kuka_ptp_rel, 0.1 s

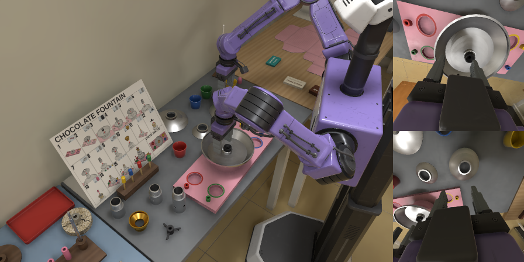R joints 146 25 21 107 -25 -62 66, 490 -221 171, 0 0 -100, -28 -96 0, 58. L joints 137 17 42 115 -36 -59 64, 418 73 145, 0 0 -100, -28 -96 0, 62. Torso joints 742. Base. Camera 208 963 1116, 23 -67 -71, -95 -33 0

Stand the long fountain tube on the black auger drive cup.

R: PTP_REL {A1 0.09, A2 0.08, A3 -0.03, A4 0.05, A5 0.00, A6 -0.03, A7 -0.03}
L: PTP_REL {A1 0.30, A2 2.74, A3 -1.51, A4 -0.51, A5 -0.51, A6 -1.65, A7 -2.08}
